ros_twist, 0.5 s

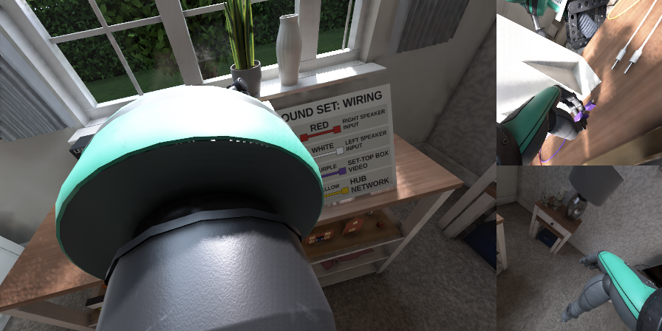R 534 -40 258, 0 0 -100, 100 0 0, 96, tips 15 -12 123, 21 106 124, 4 106 125, -13 107 122, -28 104 102. L 203 665 64, 27 -6 -96, 3 100 -5, 10, tips 16 -36 123, 23 -61 125, 6 -61 124, -10 -42 56, -22 -42 51. Base. Head 77 41. Camera 83 82 520, 8 73 -67, 96 -23 -14

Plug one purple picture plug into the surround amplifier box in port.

right_twist: {linear: {x: 0.000, y: 0.000, z: 0.000}, angular: {x: 0.00, y: 0.00, z: 0.00}}
right_gripper: {position: 0.096}
right_thumb: {thumb_x: 0.000, thumb_y: 0.000, thumb_z: 0.000}
right_index: {index_x: 0.000, index_y: 0.000, index_z: 0.000}
right_middle: {middle_x: 0.000, middle_y: 0.000, middle_z: 0.000}
right_ring: {ring_x: 0.000, ring_y: 0.000, ring_z: 0.000}
right_little: {little_x: 0.000, little_y: 0.000, little_z: 0.000}
left_twist: {linear: {x: 0.000, y: 0.000, z: 0.015}, angular: {x: 0.00, y: 0.00, z: 0.00}}
left_gripper: {position: 0.000}
left_thumb: {thumb_x: 0.000, thumb_y: -0.001, thumb_z: 0.001}
left_index: {index_x: 0.001, index_y: 0.000, index_z: 0.000}
left_middle: {middle_x: 0.000, middle_y: 0.000, middle_z: 0.002}
left_ring: {ring_x: 0.000, ring_y: 0.000, ring_z: 0.000}
left_little: {little_x: 0.000, little_y: 0.000, little_z: 0.000}
cmd_vel: {linear: {x: 0.000, y: 0.000}, angular: {z: 0.000}}
head: {pan: 0.00, tilt: 0.00}
